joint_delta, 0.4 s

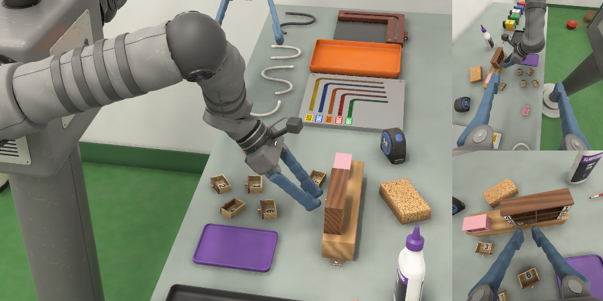R joints 112 -6 -134 108 -146 71 112, 543 48 61, 66 1 -75, 1 -100 0, 20. L joints 4 79 16 126 -78 90 -78, 370 259 291, 12 -77 -63, -99 -6 -11, 124. Camera 661 -1139 982, -20 80 -56, 98 22 -3

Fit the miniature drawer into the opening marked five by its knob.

R534491518565500537531535
